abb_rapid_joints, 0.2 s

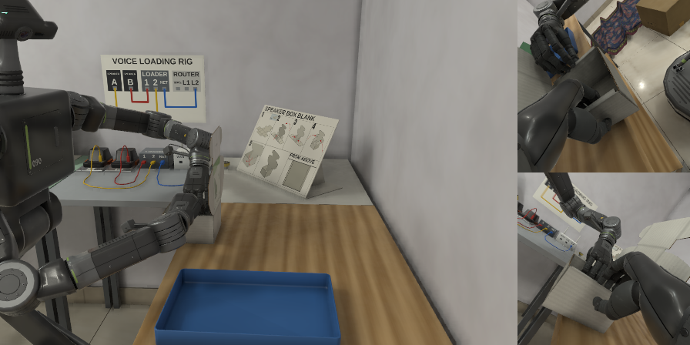R joints 39 25 -41 90 114 -58 -70, 434 39 82, -3 72 -70, -3 69 72, 22, tips 15 29 124, 21 65 125, 4 66 125, -13 66 122, -27 68 109. L joints 63 58 -68 108 -82 62 135, 411 179 39, 2 1 -100, -8 100 0, 3, tips 16 -41 122, 21 -58 124, 5 -59 123, -12 -61 121, -27 -60 109. Torso joints 270. Base. Camera 769 -998 555, -13 94 -31, 99 14 0
T_ROB_R: MoveAbsJ [39.1,24.5,-41.3,89.9,114.0,-57.5,-70.2], vmax, fine, tool0;
T_ROB_R: g_MoveTo 21.7;
T_ROB_R: Set_thumb [14.8,28.7,124.0];
T_ROB_R: Set_index [20.9,65.4,125.3];
T_ROB_R: Set_middle [3.6,65.6,125.2];
T_ROB_R: Set_ring [-12.5,66.1,121.8];
T_ROB_R: Set_little [-27.1,67.6,109.1];
T_ROB_L: MoveAbsJ [62.5,57.5,-67.9,107.6,-82.4,62.2,135.1], vmax, fine, tool0;
T_ROB_L: g_MoveTo 3.2;
T_ROB_L: Set_thumb [15.7,-40.6,121.5];
T_ROB_L: Set_index [20.7,-58.3,123.5];
T_ROB_L: Set_middle [4.6,-59.3,123.4];
T_ROB_L: Set_ring [-12.0,-60.9,120.8];
T_ROB_L: Set_little [-27.4,-60.2,109.5];
Set_torso [270.2];
Set_base [0.0,0.0,0.0];

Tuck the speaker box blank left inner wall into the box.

T_ROB_R: MoveAbsJ [39.5,24.8,-42.0,90.0,113.2,-57.7,-69.2], vmax, fine, tool0;
T_ROB_R: g_MoveTo 6.5;
T_ROB_R: Set_thumb [14.9,28.6,124.0];
T_ROB_R: Set_index [20.7,57.6,123.1];
T_ROB_R: Set_middle [4.0,58.8,123.6];
T_ROB_R: Set_ring [-12.5,66.2,121.8];
T_ROB_R: Set_little [-27.2,67.4,109.1];
T_ROB_L: MoveAbsJ [61.9,57.1,-68.5,106.8,-82.9,61.9,134.9], vmax, fine, tool0;
T_ROB_L: g_MoveTo 0.4;
T_ROB_L: Set_thumb [18.7,-61.7,112.4];
T_ROB_L: Set_index [20.2,-46.6,119.5];
T_ROB_L: Set_middle [4.7,-54.9,122.1];
T_ROB_L: Set_ring [-12.0,-59.5,119.9];
T_ROB_L: Set_little [-27.3,-58.9,109.3];
Set_torso [269.2];
